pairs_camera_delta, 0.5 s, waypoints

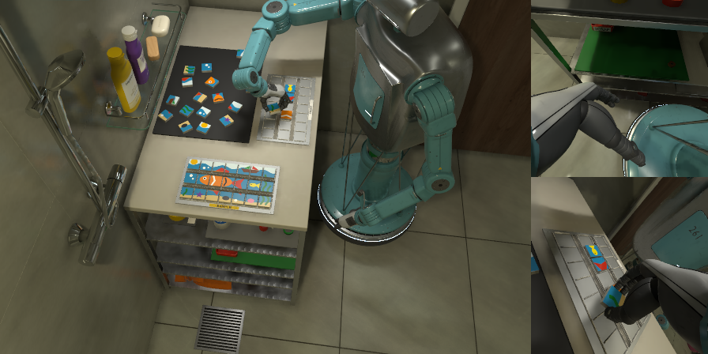R 31 -256 1777, 1 54 84, 94 -28 17, 36, tips 15 21 124, 21 72 125, 4 72 126. L 341 155 1977, 24 -11 96, 81 -52 -27, 96, tips 15 12 123, 21 -106 124, 4 -106 125. Base. Camera 2219, 0 -54 -84

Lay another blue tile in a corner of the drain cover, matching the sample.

R: position x=+54 y=+44 z=-29 rotation rx=-0.1 ry=-19.0 rz=-29.1 grip=-15 thumb thumb_x=+1 thumb_y=+10 thumb_z=-2 index index_x=+0 index_y=-7 index_z=-1 middle middle_x=+0 middle_y=-5 middle_z=-1 | L: position x=+0 y=+0 z=+0 | base forward=+0 left=+0 turn_left=+0.0
